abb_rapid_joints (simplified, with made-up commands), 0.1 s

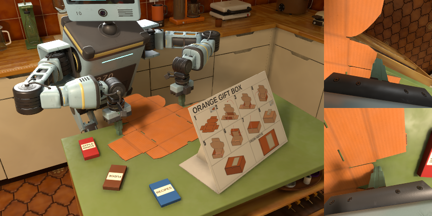R joints 122 44 -97 124 89 -85 79, 411 -170 12, 0 -1 -100, 0 -100 1, 0. L joints 118 48 -94 125 -92 87 -103, 409 192 5, -1 1 -100, -1 100 1, 0. Torso joints 386. Base. Camera 1362 -689 762, -67 53 -51, 63 77 -2
T_ROB_R: MoveAbsJ [122.1,44.5,-97.3,124.0,89.4,-85.0,79.3], v10, fine, tool0;
T_ROB_R: g_MoveTo 0.0;
T_ROB_L: MoveAbsJ [118.3,48.4,-94.4,125.0,-92.3,86.9,-102.5], v10, fine, tool0;
T_ROB_L: g_MoveTo 0.0;
Set_torso [385.9];
Set_base [0.0,0.0,0.0];

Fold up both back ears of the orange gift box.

T_ROB_R: MoveAbsJ [122.5,43.6,-96.6,123.9,90.4,-85.0,80.0], v50, fine, tool0;
T_ROB_R: g_MoveTo 0.3;
T_ROB_L: MoveAbsJ [118.8,47.5,-93.7,124.9,-91.4,87.0,-101.9], v60, fine, tool0;
T_ROB_L: g_MoveTo 0.1;
Set_base [-0.1,0.0,0.0];
